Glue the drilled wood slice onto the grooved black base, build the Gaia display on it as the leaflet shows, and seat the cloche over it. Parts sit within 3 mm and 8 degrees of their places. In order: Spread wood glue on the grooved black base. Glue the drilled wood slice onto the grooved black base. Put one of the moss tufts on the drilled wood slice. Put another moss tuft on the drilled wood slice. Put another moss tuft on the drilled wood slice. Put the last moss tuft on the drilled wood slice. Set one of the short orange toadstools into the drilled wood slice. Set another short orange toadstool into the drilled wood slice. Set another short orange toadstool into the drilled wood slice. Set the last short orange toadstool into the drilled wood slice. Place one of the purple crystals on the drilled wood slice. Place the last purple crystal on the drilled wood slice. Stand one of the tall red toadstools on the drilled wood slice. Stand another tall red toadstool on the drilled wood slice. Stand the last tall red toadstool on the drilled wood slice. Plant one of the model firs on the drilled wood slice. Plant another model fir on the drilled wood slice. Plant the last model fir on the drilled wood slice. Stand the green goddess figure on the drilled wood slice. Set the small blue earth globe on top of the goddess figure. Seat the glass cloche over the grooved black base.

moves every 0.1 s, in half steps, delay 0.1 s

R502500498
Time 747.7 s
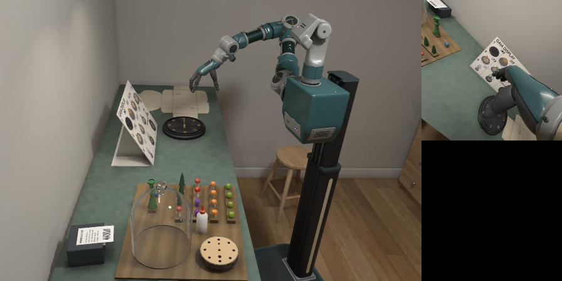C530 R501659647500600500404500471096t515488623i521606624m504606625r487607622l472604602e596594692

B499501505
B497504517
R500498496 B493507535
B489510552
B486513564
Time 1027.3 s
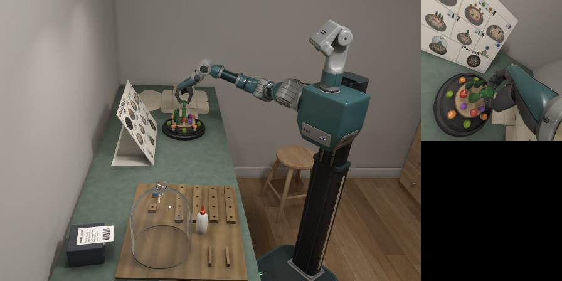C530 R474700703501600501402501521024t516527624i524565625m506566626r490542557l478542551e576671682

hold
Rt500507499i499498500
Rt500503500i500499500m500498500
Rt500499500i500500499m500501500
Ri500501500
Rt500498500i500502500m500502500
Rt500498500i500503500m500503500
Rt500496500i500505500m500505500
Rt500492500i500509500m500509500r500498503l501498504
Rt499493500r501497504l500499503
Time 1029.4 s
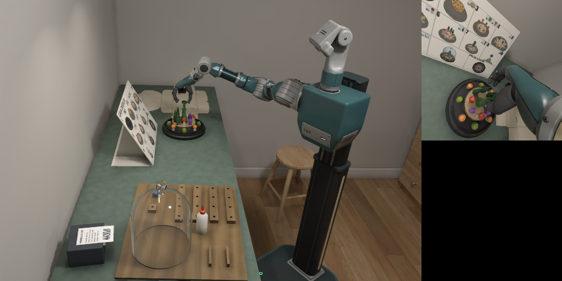C530 R473694690501600501402500520046t515516624i524577625m506578626r490541566l478540560e575670681

R482528361e470498494
R480528361e462492494
R480528361e452486493
R482528363e442480491
R482528363498498500500e433472488
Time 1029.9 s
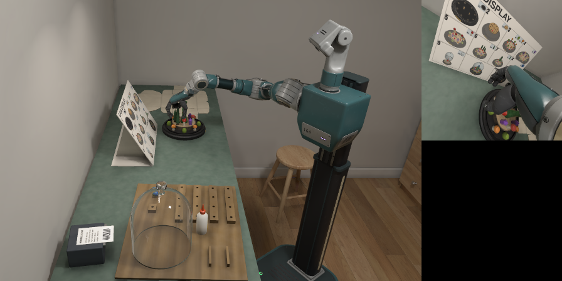C530 R468701655501600502402500520046t515516624i524577625m506578626r490541566l478540560e568669680

R482526363e421448485
R482526365e407412481
R484528365e394392466
R484530363e387400445
R484528363498500502500e388424424
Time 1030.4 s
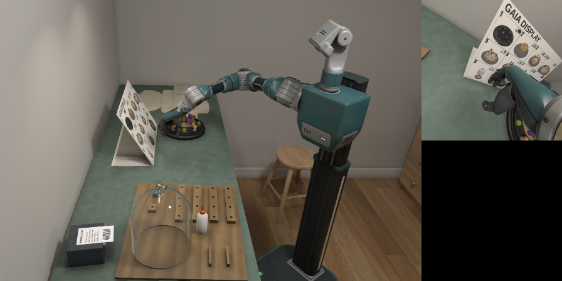C530 R463708621501600501402500519046t515516624i524577625m506578626r490541566l478540560e546652675

R482526363
R484528363
R484526363e410488393
R484526365e424502387
R484530367
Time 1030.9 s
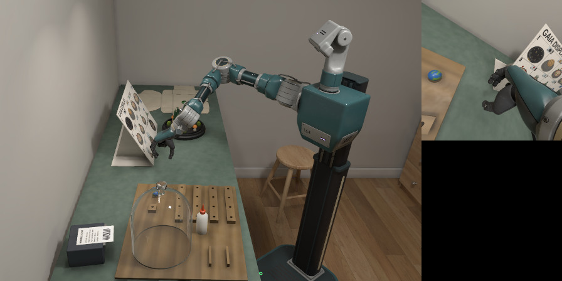C530 R458716586500600501402500519046t515516624i524577625m506578626r490541566l478540560e519638651

R481526373
R487530385
R493536417
R497536448498498502500
R499526478
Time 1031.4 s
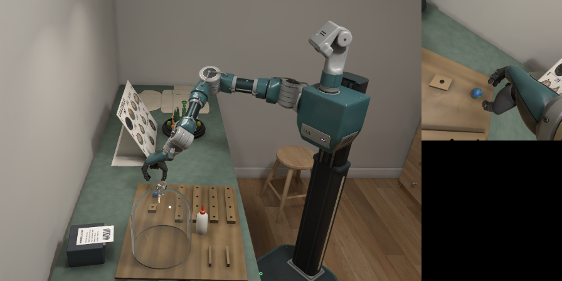C530 R454724556501600501402500519046t515516624i524577625m506578626r490541566l478540560e507640622

hold
hold
hold
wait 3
R504498502
hold
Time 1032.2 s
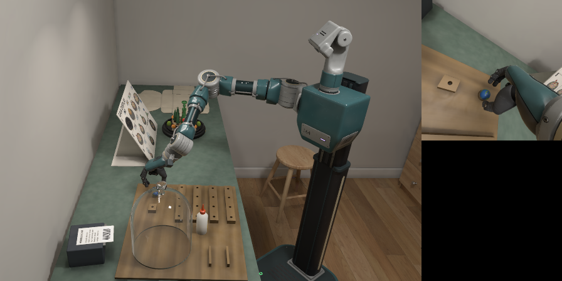C530 R454728554500600500402500518046t515516624i524577625m506578626r490541566l478540560e506642619

R504498502
hold
hold
R502516500t500501500i499499500m500498499
R502532502t500502500i499500500
R502536502t500506499i499498500m500497499r500500499l501500499
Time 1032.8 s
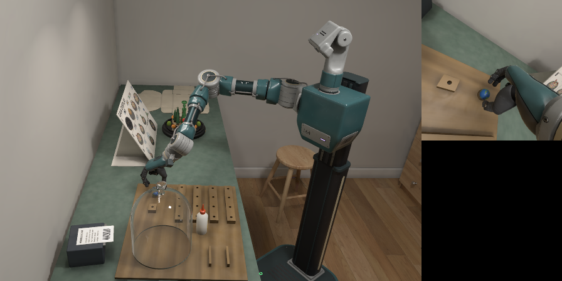C530 R454729554500600500402500518046t515516624i524576625m506577626r490541566l478540560e506643620

R502526500t500502500i500498500m500498500r500499500l501499500e497506484
R502516500t500502500i500499500m500499500e499504490
R502508498t500505500i500497500m500497500r500500499l500500499
Rt500501500i501500500m500500501r500501500l500501500
Rt500504500i500498500m500498500r500500499l500500499
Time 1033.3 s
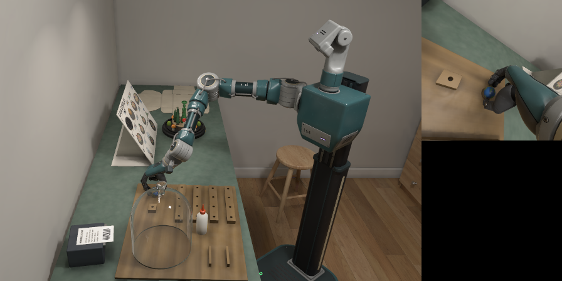C530 R454735554500600500402500518038t515521624i523574625m506574625r490540566l479539559e506645617

Rt500498500m500500501r500500501l500500501
Ri500499500m500499500
hold
hold
Rt500504500i500496500m500494499
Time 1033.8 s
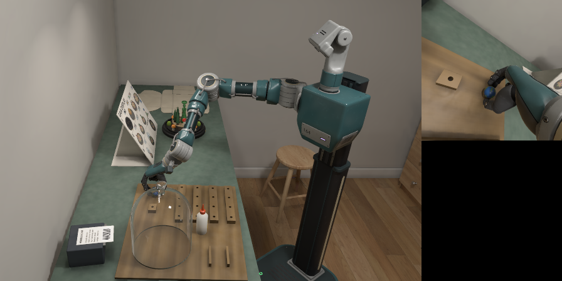C530 R454735554500600500402500518037t515521624i524572625m506573626r490540566l479539560e506645617

Rm500494500
Rt500504500i500496500m500495500
Rt500504500i500496500m500495500
Rt500499500i500496500m500500499
Ri500496500
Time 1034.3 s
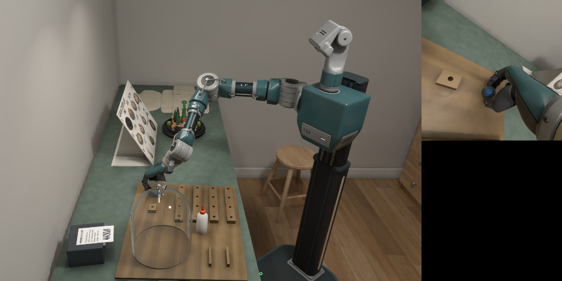C530 R454735554500600500402500518028t515524624i524567625m506567626r490540566l479539560e506645617

Rt500501500i500501500m500499500
Rt500508499i500499500m500496500r500500499l500500499
Rr500500497l500500497
Rt500505499
R504488502r500500497
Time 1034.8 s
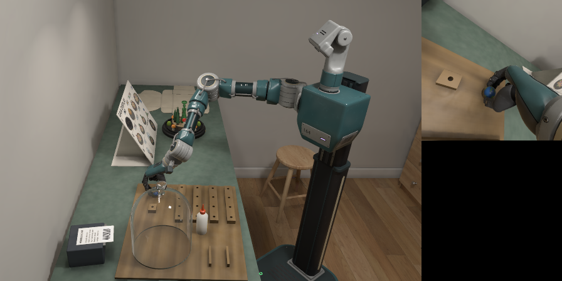C530 R454735554500600500402500518027t515525624i524566626m506567626r490540564l478539558e506645617

R504470502t500505499i499497499r500500497l501501498
R505448512t500506499m500496498l501501498
R506432530r500501498l500501498
R510430563r500501498
R517436593l500500499e534474598
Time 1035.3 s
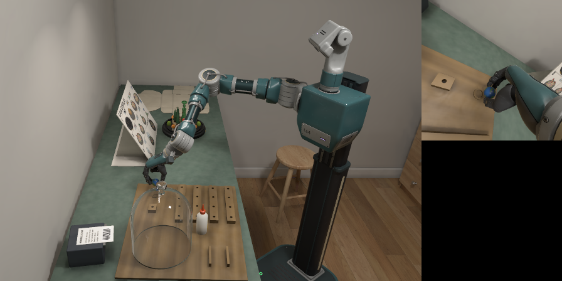C530 R454725558500600500402500518026t515524624i523566625m506566625r490541560l479540555e507642623

R519448615t501508498r500501498l500500499
R521460623500498498500m500496499l500501498
R521468625t501509498i500497499r499501498
R523468626t500508499m500495499
R523468626
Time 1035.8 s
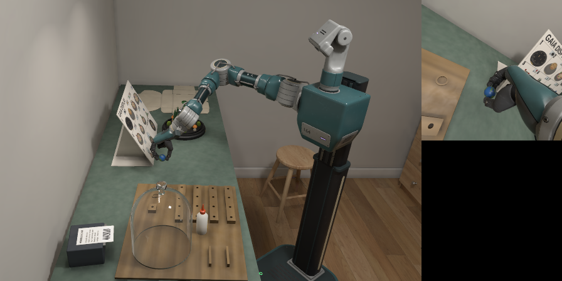C530 R458714588500600500402500517026t516525624i524566625m507567625r490542558l478541553e520639651

R523468628502498500500
R521470627e603536584
R521470627500498500500e604542572
R521470625e601544558
R521468627e597532548
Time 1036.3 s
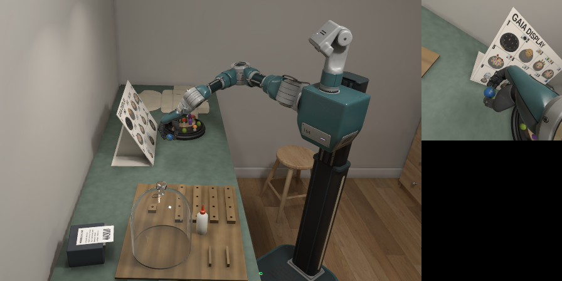C530 R463706621500600500401500516026t516525625i524566625m507566626r489542557l478541552e544647674

R521468627e592530537
R521468627502498500500
R521468625
R521470627
R519470627500498500500e555512511
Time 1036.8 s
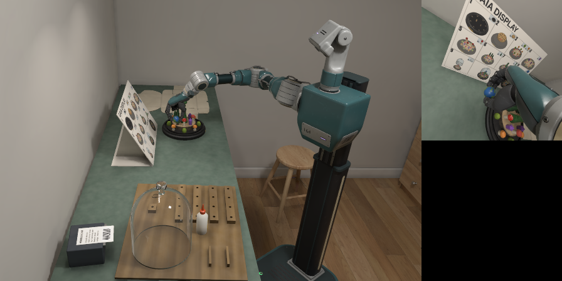C530 R468698653500600500401500515026t516525625i524566625m507566626r489542557l478541552e566654684

R519468627e544514507
R519468625
R521468625
R519474621
R518480611502498500500e504502500
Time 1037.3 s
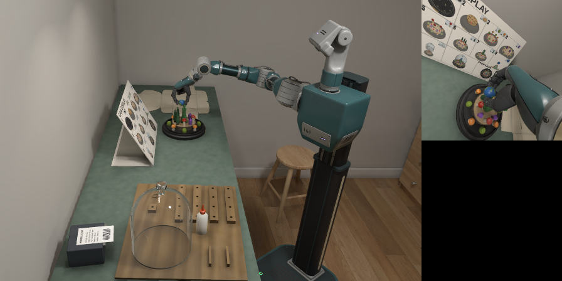C530 R472691686500600500401500514026t516525625i524566625m507566626r489542557l478541552e578656686

R513494589e496508498
R511510561
R506516532
R503510512
hold
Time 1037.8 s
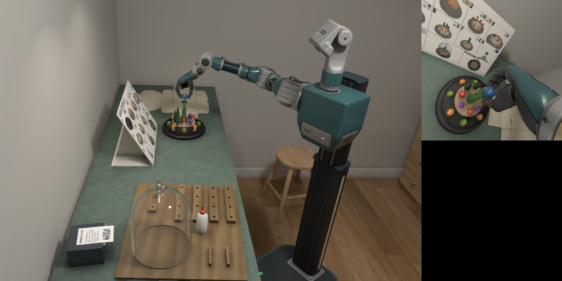C530 R475691704500600500401500513026t516525625i524566625m507566626r489542557l478541552e579657686

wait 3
R500500496
R498500494
hold
Ri499498500m499494498r500501499l501500499
hold
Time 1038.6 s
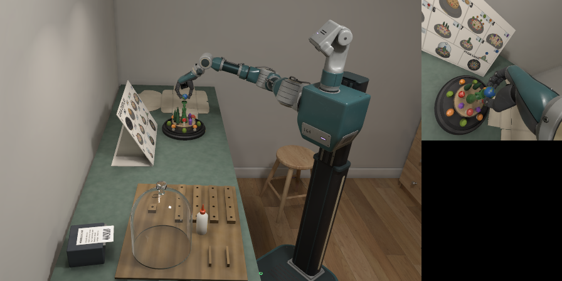C530 R475692703500600500401500513026t516525625i524566625m507566626r489542557l478541552e579657686

hold
R500500496
R500506496
R500510498
R500512498
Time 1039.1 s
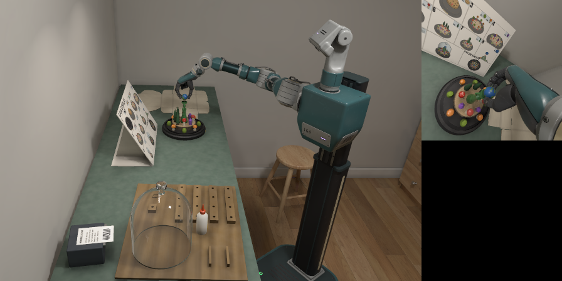C530 R474692703500600500401500513026t516525625i523566625m506566626r490543557l479541552e579657686

R500510498
R500508496
R502506498
R502506498
hold
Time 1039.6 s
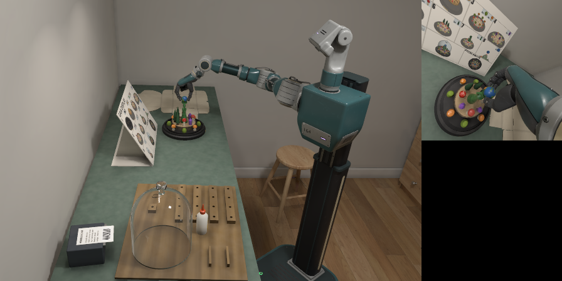C530 R474695703500600500401500513026t516525625i523566625m506566626r490543557l479541552e579658685

hold
hold
Rt500504499i500499500m500497499
Rt500501500i500499500m500499500
Rt500499500i500501500m500501500
Rt500499500i500502500m500502500
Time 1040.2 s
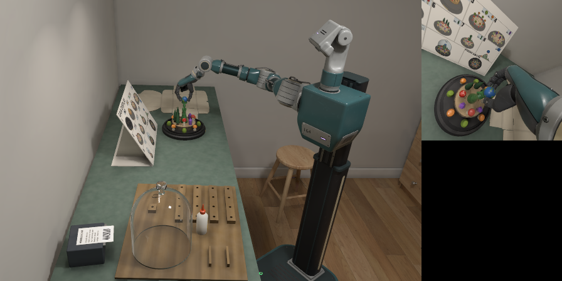C530 R474696703500600500401500513027t516524625i523566626m506566626r490543557l479541552e579658685

Rt500498500i500503500m500502500
Rt500497500i500503500m500503500
Rt500493500i500508500m500508500r500498502l500499502
R500500496t500489500i500512500m500513500r500498504l500499504
Rt500492500r501497505l500499503
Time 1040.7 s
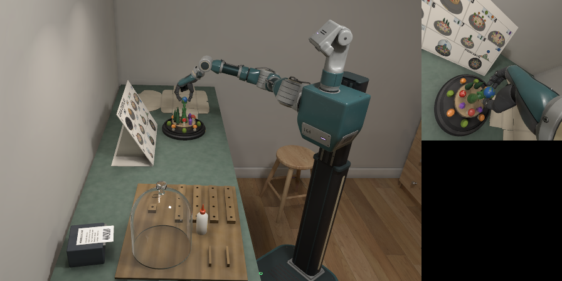C530 R474696703500600500401500513036t515520625i523571626m506571626r490542557l478541552e579658685

Rr500499506l501498503
Rl501498503
Rr500501503
R500490494r500500502l500500502
R501472490
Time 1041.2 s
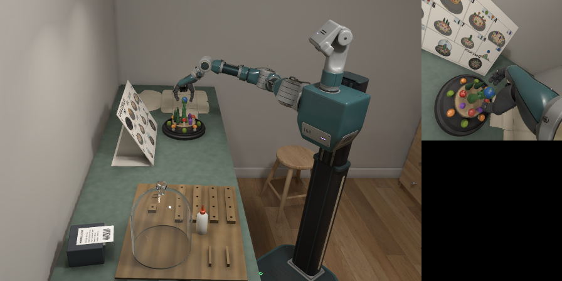C530 R474696703500600500401500513054t515512625i523581626m506582626r490540564l479538557e579658685

R498458472500498500500r500500501l500500501
R491452443500496500500l500500501
R485456409500494500500
R481466381500492500500e478492499
R480478365500492500500e470496496
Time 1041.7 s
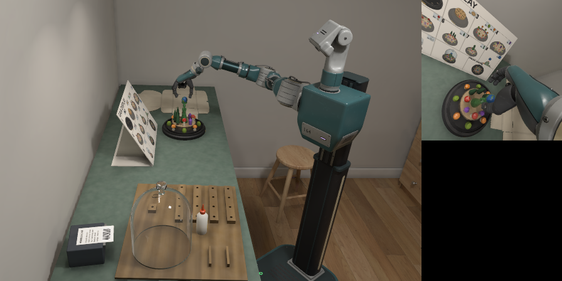C530 R473687693500600500401500511054t515512625i523581626m506582626r490540566l478539559e578655686

R478484359500490500500e460496494
R480484359498490500500
R482484359498490500500
R484484359500492500500
R484484357500490500500
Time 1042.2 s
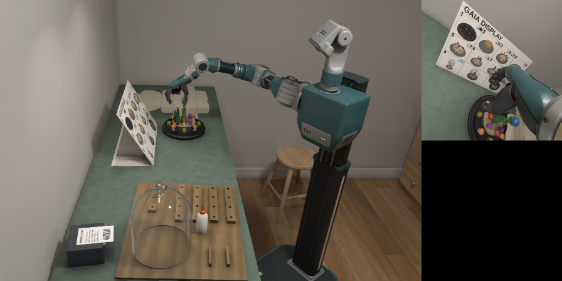C530 R468682659500600500400500503054t515512625i523581626m506582626r490540566l478539559e569652684

R484486359500490500500
R486484359498490500500e418482467
R486484359500490500500
R488482359500490500500
R490486359500492500500
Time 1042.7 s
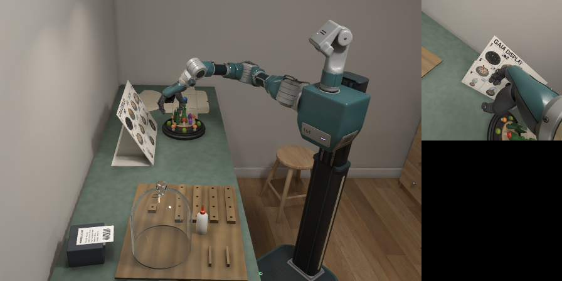C530 R464678623500600500400500495054t515512625i523581626m506582626r490540566l478539559e550647678

R492484359498492500500
R492482359498490500500
R492482361500490500500
R494484359500490500500
R494484359500492502500e429470412
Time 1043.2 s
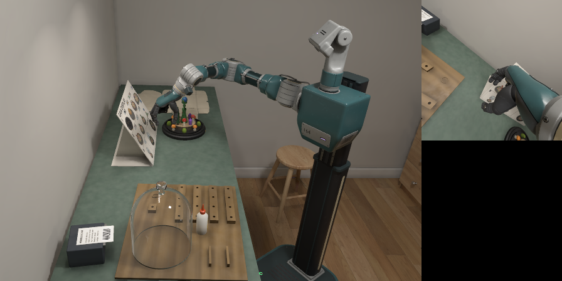C530 R461675588500600500401500487054t515512625i523581626m506582626r490540566l478539559e528639662

R496484360500492502500
R496480362500490502500
R498482360500490500500
R500482360498490500500
R504484360498492500500e465474382
